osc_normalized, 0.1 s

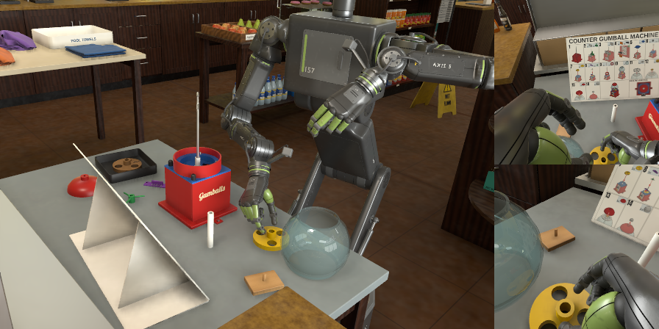R 429 56 45, 0 50 -87, 100 2 1, 25, tips 15 19 124, 15 75 125, 6 43 74, -10 40 66, -21 40 59. L 379 147 342, -1 -51 -86, -100 1 1, 31, tips 15 -24 124, 23 -69 125, 6 -70 125, -10 -40 66, -21 -39 59. Base. Camera 1319 616 722, -73 -53 -43, -60 80 5

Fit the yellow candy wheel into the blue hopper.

[-0.003, 0.019, -0.029, 0.000, 0.000, 0.000, 0.48, 0.000, 0.000, 0.000, 0.000, 0.000, 0.000, 0.000, 0.000, 0.000, 0.000, 0.000, 0.000, 0.000, 0.000, 0.000, 0.000, 0.000, 0.000, 0.000, 0.000, 0.000, 0.36, 0.000, 0.000, 0.000, 0.000, 0.000, 0.000, 0.000, 0.000, 0.000, 0.000, 0.000, 0.000, 0.000, 0.000, 0.000, 0.000, 0.000, 0.000]
